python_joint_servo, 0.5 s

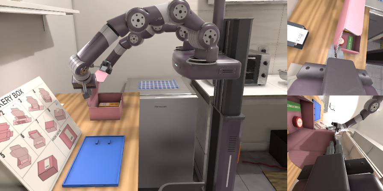R joints 15 77 28 33 -101 -103 -73, 545 -101 1101, -2 100 4, -40 -4 92, 9. L joints 13 53 34 44 -130 -67 53, 574 149 1064, 6 -70 -71, -100 -8 -1, 9. Torso joints 888. Base. Camera 328 1149 1378, -1 -95 -32, -100 2 -1
right.servo_j([0.270, 1.342, 0.491, 0.578, -1.763, -1.791, -1.268])
right.gripper.move(0.009)
left.servo_j([0.231, 0.933, 0.597, 0.774, -2.273, -1.161, 0.919])
left.gripper.move(0.009)
torso.move(0.888)
base.move(0.000, 0.000, 0.000)

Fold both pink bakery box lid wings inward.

right.servo_j([0.264, 1.487, 0.443, 0.380, -1.749, -1.808, -1.671])
left.servo_j([0.231, 0.934, 0.595, 0.773, -2.274, -1.163, 0.921])
